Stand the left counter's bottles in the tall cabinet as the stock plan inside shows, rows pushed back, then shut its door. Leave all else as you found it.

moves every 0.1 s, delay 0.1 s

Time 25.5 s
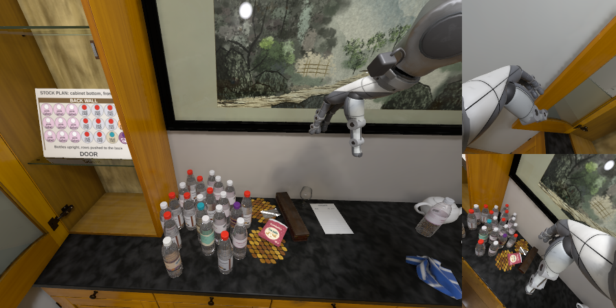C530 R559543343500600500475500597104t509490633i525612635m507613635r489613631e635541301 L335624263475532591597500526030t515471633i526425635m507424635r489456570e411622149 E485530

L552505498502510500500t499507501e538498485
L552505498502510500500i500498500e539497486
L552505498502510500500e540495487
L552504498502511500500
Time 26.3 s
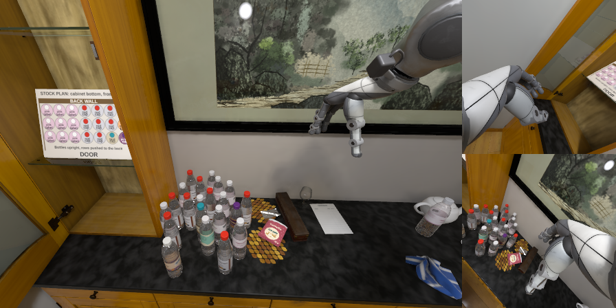C530 R559544343500600500475500597104t509490633i525612635m507613635r489613631e635541301 L379627263499528596600501501039t514477634i526421635m507421635r490456572e446619140 E485530

L520502498501505499500
L510502499
hold
hold
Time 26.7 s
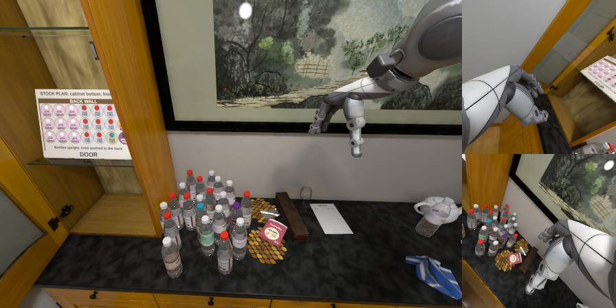C530 R559544343500600500475500597104t509490633i525612635m507613635r489613631e635541301 L387628262504528596600500495039t514477634i526421635m507421635r490456572e454617139 E485530

hold
hold
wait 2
L500501499
hold
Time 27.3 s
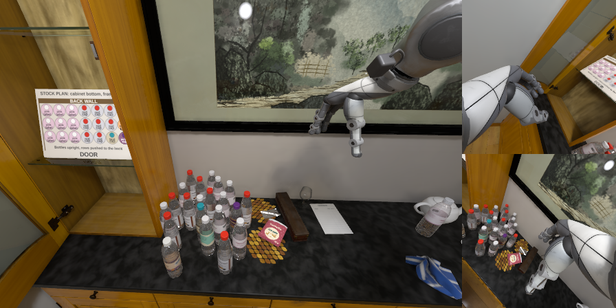C530 R559544343500600500475500597104t509490633i525612635m507613635r489613631e635541301 L387628262505528596600500495039t514477634i526421635m507421635r490456572e453617139 E485530

hold
hold
B501501497
B503505489
B507512477
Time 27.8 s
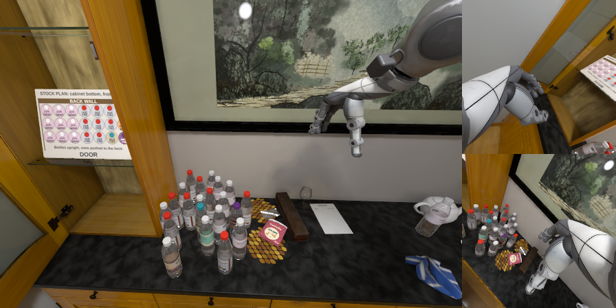C530 R559544343500600500475500597104t509490633i525612635m507613635r489613631e635541301 L387629262505528596600500495039t514477634i526421635m507421635r490456572e454617139 E485530

B510518465
B514523454
B517528444
B520532436
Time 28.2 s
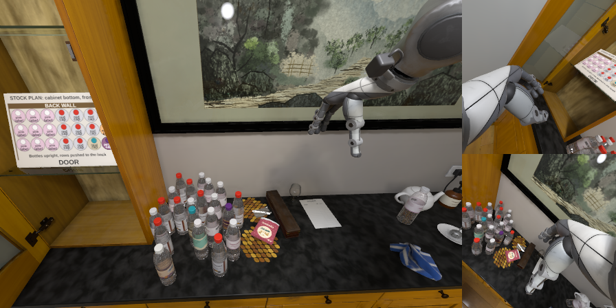C530 R558544343500600500475500597104t509490633i525612635m507613635r489613631e634541302 L386629262505527596600500495039t514477634i526421635m507421635r490456572e453617139 E485530

B522534430
B524536425
B524537423
B524538422
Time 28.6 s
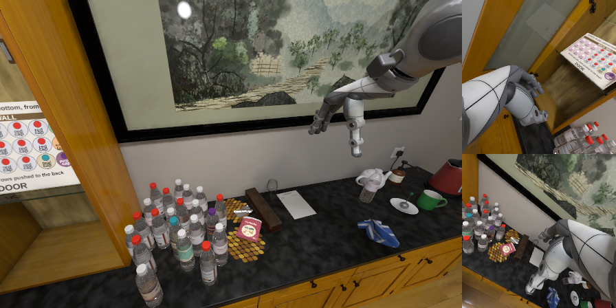C530 R559544343500600500475500597104t509490633i525612635m507613635r489613631e635541302 L387629263505528596600500495039t514477634i526421635m507421635r490456572e454617139 E485530

B524537424
B523536427
B521533433
B518529441
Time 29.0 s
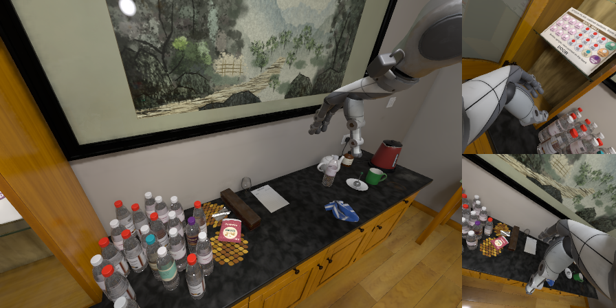C530 R559544343500600500475500597104t509490633i525612635m507613635r489613631e635541301 L387629263505528596600500495039t514477634i526421635m507421635r490456572e454617139 E485530

B515524450
B512519460
B509514472
B505508484
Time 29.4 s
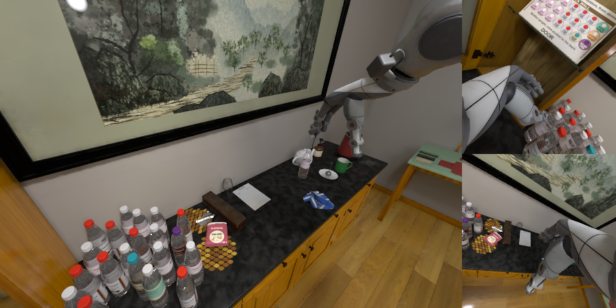C530 R559544343500600500475500597104t509490633i525612635m507613635r489613631e636541301 L387629262505528596600500495039t514477634i526421635m507421635r490456572e455617139 E485530

hold
hold
hold
hold
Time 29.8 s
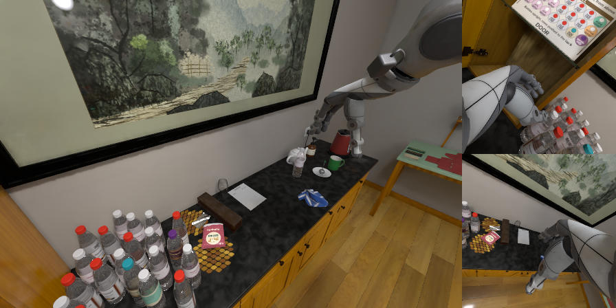C530 R559544343500600500475500597104t509490633i525612635m507613635r489613631e635541301 L387629262505528596600500495039t514477634i526421635m507421635r490456572e454617139 E485530

hold
hold
E507503
E529514
